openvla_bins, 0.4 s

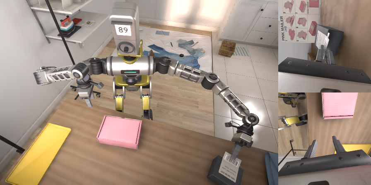R -270 48 820, 0 71 70, 2 70 -71, 50. L 468 321 726, -50 86 -11, 28 28 92, 8. Base. Camera 850, 0 -65 -76

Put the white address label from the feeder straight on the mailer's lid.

128 128 128 128 128 128 117 128 127 127 128 128 128 21 128 128 128
